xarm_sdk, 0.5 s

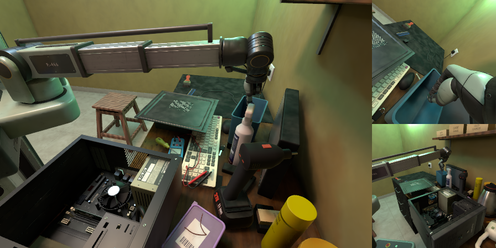R 681 -519 200, 6 -14 -99, 81 59 -4, 0, tips 14 38 125, 19 52 126, 6 45 63, -10 43 56. Camera 135 -865 523, 48 66 -58, 82 -58 2
arm.set_servo_cartesian([681.4, -518.6, 200.4, -177.9, 8.6, 126.2])
arm.set_gripper_position(0)
arm.move_thumb(14.1, 38.3, 125.0)
arm.move_index(18.7, 51.9, 125.9)
arm.move_middle(6.2, 45.3, 62.9)
arm.move_ring(-10.0, 43.1, 56.2)

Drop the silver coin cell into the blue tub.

arm.set_servo_cartesian([681.3, -518.6, 202.1, -177.9, 8.6, 126.2])
arm.set_gripper_position(74)
arm.move_thumb(15.4, 29.7, 124.6)
arm.move_index(15.4, 63.9, 125.7)
arm.move_middle(6.2, 43.9, 71.7)
arm.move_ring(-9.9, 40.1, 65.5)
